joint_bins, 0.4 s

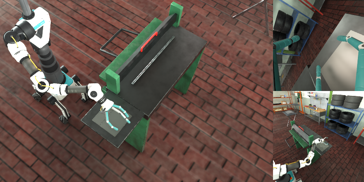R joints 70 15 -65 61 20 -51 -130, 960 -97 976, 84 5 -54, -53 -3 -84, 126, tips 0 -70 199, 60 35 200, -60 35 200. Torso joints 328. Base. Camera 1444 -663 2746, -28 40 -87, 77 63 4

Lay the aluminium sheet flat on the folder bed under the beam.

129 117 124 100 129 146 126 185 128 128 128 128 128 128 128 128 128 128 128 128 128
